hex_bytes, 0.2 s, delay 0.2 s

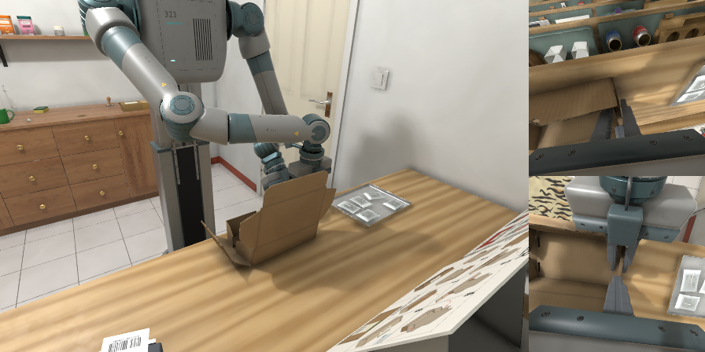R 139 488 748, 1 100 0, 82 -1 57, 0. L 126 534 772, 43 73 -53, 82 -8 56, 19. Base. Camera 567, 1 45 89, 100 -2 0

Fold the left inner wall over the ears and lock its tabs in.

804819781800800800FFF8008008008037F77FFF07800800800
